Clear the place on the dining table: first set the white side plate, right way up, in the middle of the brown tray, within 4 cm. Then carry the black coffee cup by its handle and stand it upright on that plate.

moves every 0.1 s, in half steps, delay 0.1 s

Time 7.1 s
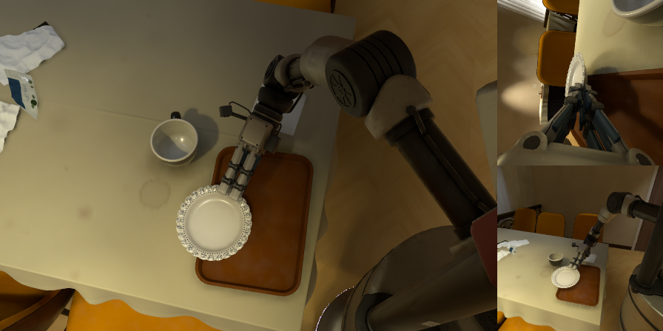C567 R488747340456543421520591537004e541654349

R576528526498492500500
R557540519498494500500
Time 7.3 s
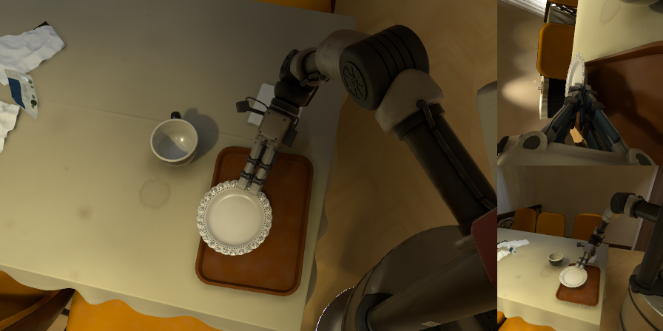C567 R498749343459542419519591538004e546655351

R531542510500496500500
R513538504
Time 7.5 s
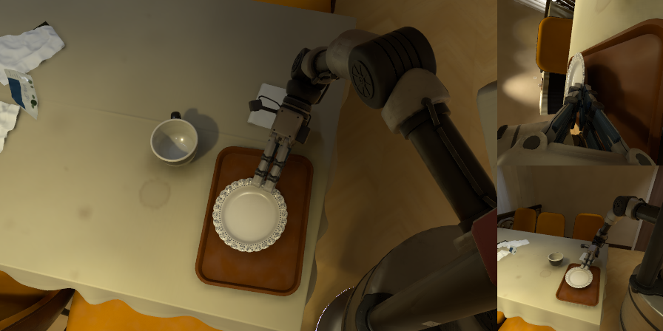C567 R504753346460542418518591538004e549660353

R502522500
hold
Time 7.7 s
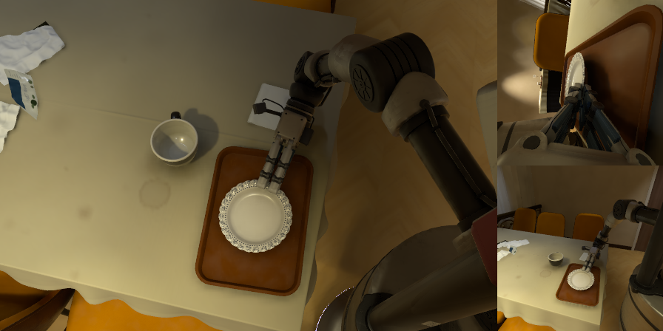C567 R506757346461542418517591538004e550664354

hold
R500500502502500498522
